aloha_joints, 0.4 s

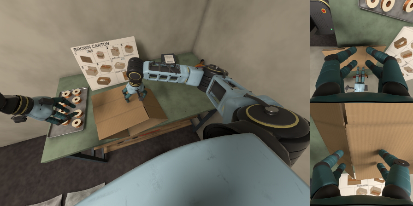R joints 61 37 -69 105 60 -87 -25, 493 -99 150, 21 9 -97, 4 99 11, 78, tips 19 -48 131, 19 47 132, -19 48 131, -19 -48 131. L joints 53 60 -48 112 86 -82 -138, 481 197 230, 17 -38 -91, 98 1 18, 20, tips 19 18 131, 19 -18 131, -19 -18 131, -19 18 131. Torso joints 813. Base. Head -28 57. Camera 116 -30 640, 48 -25 -84, -46 -89 0
[0.917, 1.044, -0.830, 1.948, 1.493, -1.423, -2.400, 0.18, 0.019, 0.018, 0.131, 0.019, -0.018, 0.131, -0.019, -0.018, 0.131, -0.019, 0.018, 0.131, 1.059, 0.638, -1.208, 1.830, 1.043, -1.521, -0.435, 0.70, 0.019, -0.048, 0.131, 0.019, 0.047, 0.132, -0.019, 0.048, 0.131, -0.019, -0.048, 0.131, 0.813, 0.000, 0.000, 0.000, -0.483, 0.995]

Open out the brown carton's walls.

[0.917, 1.045, -0.829, 1.948, 1.494, -1.424, -2.401, 0.18, 0.019, 0.018, 0.131, 0.019, -0.018, 0.131, -0.019, -0.018, 0.131, -0.019, 0.018, 0.131, 1.063, 0.913, -1.099, 1.947, 1.230, -1.472, -0.590, 0.68, 0.019, -0.048, 0.131, 0.019, 0.045, 0.131, -0.019, 0.048, 0.131, -0.019, -0.049, 0.131, 0.814, 0.000, 0.000, 0.000, -0.482, 0.995]
